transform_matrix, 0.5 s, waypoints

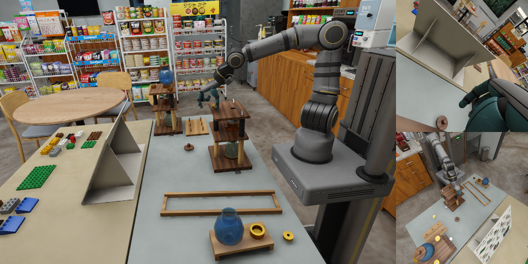R 429 -175 270, 0 0 -100, 92 -38 0, 36, tips 14 4 104, 13 68 105, 5 36 62. Base. Camera 549 712 615, -7 -89 -46, -99 11 -5
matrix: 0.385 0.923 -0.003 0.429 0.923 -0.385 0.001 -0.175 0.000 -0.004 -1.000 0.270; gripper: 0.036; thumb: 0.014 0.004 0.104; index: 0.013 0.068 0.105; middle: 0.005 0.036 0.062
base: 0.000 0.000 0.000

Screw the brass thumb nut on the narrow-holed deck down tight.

matrix: 0.348 0.938 -0.002 0.430 0.938 -0.348 0.002 -0.201 0.002 -0.003 -1.000 0.270; gripper: 0.023; thumb: 0.011 0.017 0.103
